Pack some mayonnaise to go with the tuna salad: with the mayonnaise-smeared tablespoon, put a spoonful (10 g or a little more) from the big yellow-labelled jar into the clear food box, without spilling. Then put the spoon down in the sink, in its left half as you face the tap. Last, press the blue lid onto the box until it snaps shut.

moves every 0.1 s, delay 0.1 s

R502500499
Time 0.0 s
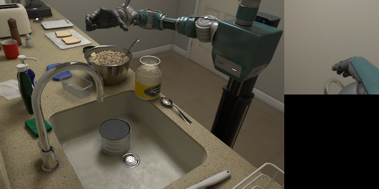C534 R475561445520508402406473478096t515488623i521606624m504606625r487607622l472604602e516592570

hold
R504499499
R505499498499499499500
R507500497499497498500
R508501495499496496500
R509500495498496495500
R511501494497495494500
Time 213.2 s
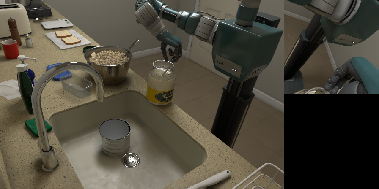C534 R539607484509600499599491490010t517529625i521555625m504554625r490540566l479539559e512571563

R502501500
Re502496503
Re501493502
Re501492502
Re501491502
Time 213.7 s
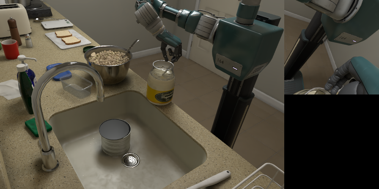C534 R539607484509600499599491490010t517529625i521555625m504554625r490540566l479539559e512568563

Re501490502
Re500488502
Re500487502
Re500486502
Re501485502
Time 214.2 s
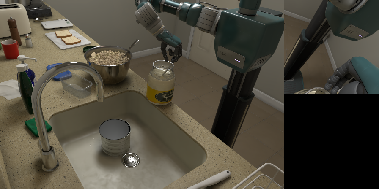C534 R539607484509600499599491490010t517529625i521555625m504554625r490540566l479539559e511562564

Re500487501
R502499499e500487501
Re500487501
Re500489501
R501499500
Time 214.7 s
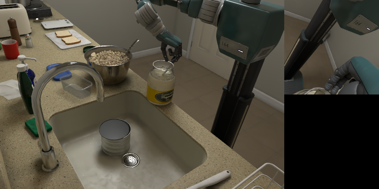C534 R539608484509600499599491490010t517529625i521555625m504554625r490540566l479539559e511555563

Re501494501
Re501496501
R502498499
hold
hold
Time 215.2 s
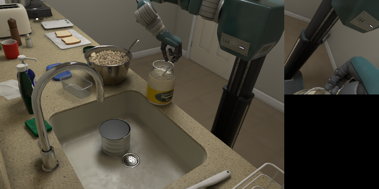C534 R539607484509600499599491490010t517529625i521555625m504554625r490540566l479539559e511553563

hold
hold
hold
hold
R502499500500497498500t498502500i503508500m502509500
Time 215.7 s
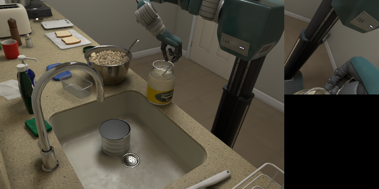C534 R539607484509600499599491490010t517529625i521555625m504554625r490540566l479539559e511553563

R502498501500493496500t498496500i503514500m502514500
R502496501500489493500t498491500i502515500m502518500
R501496501500486492500t499485500i501519500m501518500
R502496501501485492500t500482500i500519500m501518500
R502497501501485492500t500484500i500517500m500516500
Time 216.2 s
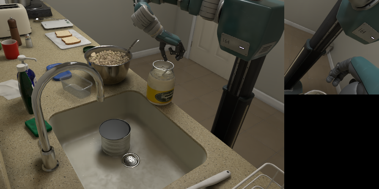C534 R539606485520598502597480510047t515516625i524578625m506578625r490540566l479539559e507554557

R502499498501485492500
R501502494502485492500m500505500
R501504492503484492500e487501468
R501504492503485493500
R501503493502488494500
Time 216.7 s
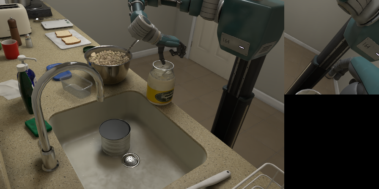C534 R540607483532594514587465535067t515505625i524588625m506588625r490540566l479539559e502555542

R501502496501491496500
R501501498501495498500
R501500499500498499500
hold
hold
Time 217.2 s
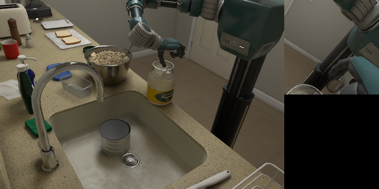C534 R540607482535592518582460542067t515505625i524588625m506588625r490540566l479539559e500556537

R502500500
hold
hold
hold
hold
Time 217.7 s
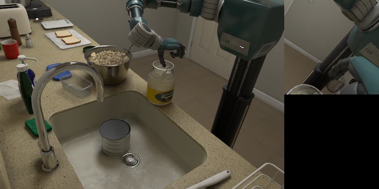C534 R540607482535592518582461542067t515505625i524588625m506588625r490540566l479539559e500556538

hold
hold
hold
hold
hold
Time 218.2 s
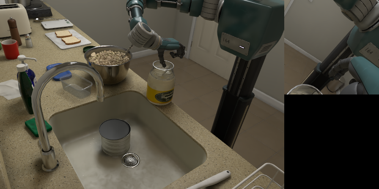C534 R540607482535592518582461542067t515505625i524588625m506588625r490540566l479539559e500556538

hold
hold
hold
hold
hold
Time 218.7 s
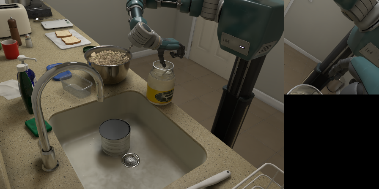C534 R540607482535592518582461542067t515505625i524588625m506588625r490540566l479539559e500556538

hold
hold
hold
hold
hold
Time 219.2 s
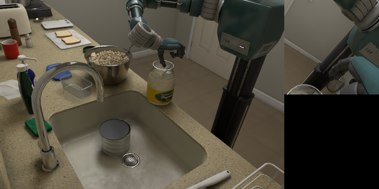C534 R540607482535592518582461542067t515505625i524588625m506588625r490540566l479539559e500556538

hold
hold
hold
hold
hold
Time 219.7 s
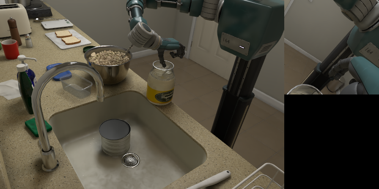C534 R540607482535592518582461542067t515505625i524588625m506588625r490540566l479539559e500556538

hold
hold
hold
hold
hold
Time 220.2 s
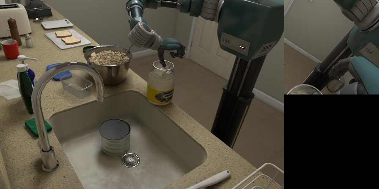C534 R540607482535592518582461542067t515505625i524588625m506588625r490540566l479539559e500556538

hold
hold
hold
hold
R504504500
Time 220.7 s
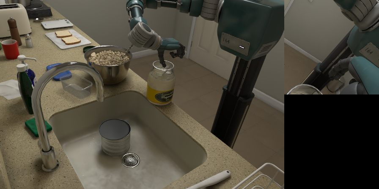C534 R540607482535592518582461542067t515505625i524588625m506588625r490540566l479539559e500556538

R507509501
R509513503
R510514503
R509512503
R508511502
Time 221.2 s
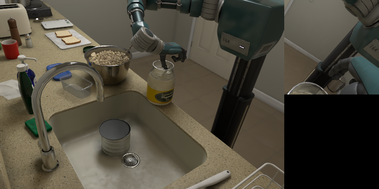C534 R543614483535592518582461542067t515505625i524588625m506588625r490540566l479539559e500559538

R507509503500499501500
R506507503500498501500
R504504504500496500500e499498497
R501502505500492500500
R499499505500490500500
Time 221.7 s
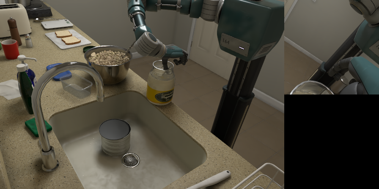C534 R545617486533592520579461547067t515505625i524588625m506588625r490540566l479539559e500560537

R499498505500489500500
R499499506500489500500
R499499506500488500500
R498499506500488500500
R497499505500488500500
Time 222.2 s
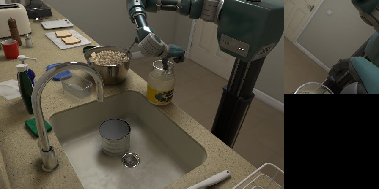C534 R543617489529592526567461563068t515505625i524588625m506588625r490540566l479539559e499560533

R497499504500488501500e499498491
R498499504501488501500
R498500505501488500500
R497500505500488500500
R496499504500488500500
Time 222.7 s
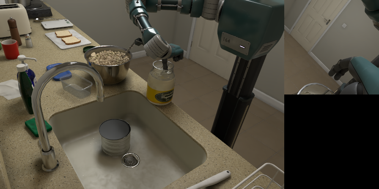C534 R540616492522592532552461576068t515505625i524588625m506588625r490540566l479539559e499560528

R497499504500488500500
R497499504500488500500
R497499504500488500500
R496499504500488500500
R496499503500488501500e501448476
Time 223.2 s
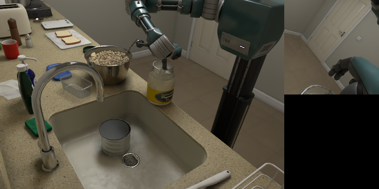C534 R537616494515592536533461586068t515505625i524588625m506588625r490540566l479539559e499558525

R496499503500487501500e503447472
R496497502500488501500e503473485
R497499502500490499500e500497497
R497499503500492500500
R499500502500495500500
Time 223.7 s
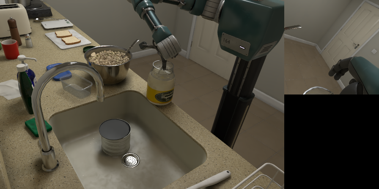C534 R534616496507592538516461591068t515505625i524588625m506588625r490540566l479539559e499544517

hold
hold
hold
hold
hold
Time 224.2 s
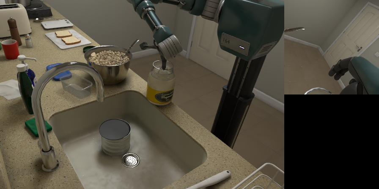C534 R534616496507592538514461591068t515505625i524588625m506588625r490540566l479539559e499544517

hold
hold
hold
hold
hold
